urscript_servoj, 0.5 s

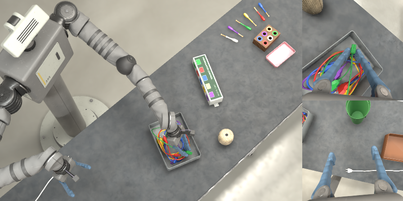R joints 91 81 -80 127 115 -103 78, 461 -380 244, 34 0 -94, 0 -100 0, 124. L joints 68 -3 -61 32 63 -66 56, 805 10 41, 50 -15 -86, 2 -98 18, 16. Camera 974 -544 2145, -20 32 -93, 88 47 -3
servoj([1.5894, 1.4085, -1.3908, 2.2125, 2.0065, -1.7952, 1.3636]) # right
rq_move(0) # right
servoj([1.1917, -0.0536, -1.0728, 0.5616, 1.0960, -1.1478, 0.9747]) # left
rq_move(222) # left

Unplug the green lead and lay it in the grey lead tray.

servoj([1.1868, -0.0375, -1.0732, 0.6022, 1.0943, -1.1705, 0.9996]) # left
rq_move(184) # left
